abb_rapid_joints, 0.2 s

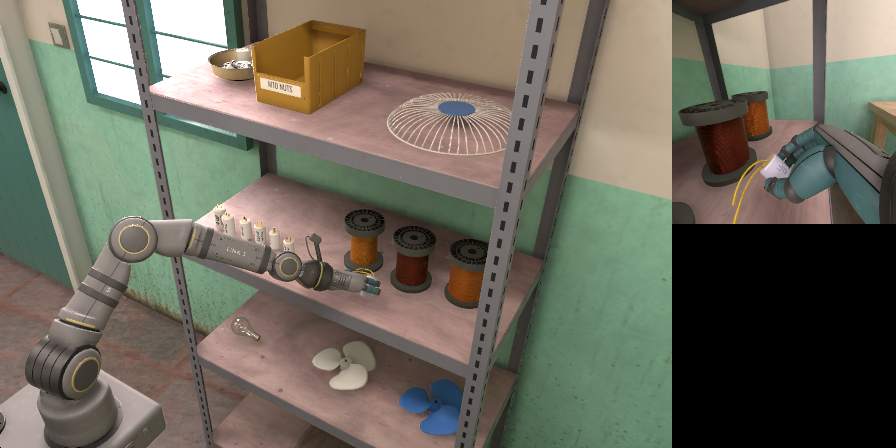R joints -8 47 -51 87 2 0 96, 615 -339 56, 78 -13 -61, -8 -99 11, 21, tips 13 23 104, 17 56 105, 3 56 105. Torso joints 525. Camera -337 -843 937, 71 44 -55, 53 -85 0
MoveAbsJ [-7.9,47.3,-50.6,87.0,2.2,-0.5,96.4], vmax, fine, tool0;
g_MoveTo 21.2;
Set_thumb [12.8,22.5,104.3];
Set_index [17.2,56.1,105.2];
Set_middle [3.1,56.5,105.2];
Set_torso [525.2];

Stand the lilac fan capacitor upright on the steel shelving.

MoveAbsJ [-14.4,52.4,-56.8,93.1,12.1,-13.1,103.2], vmax, fine, tool0;
g_MoveTo 6.2;
Set_thumb [14.8,41.7,98.1];
Set_index [16.9,42.8,101.1];
Set_middle [3.4,49.4,102.9];
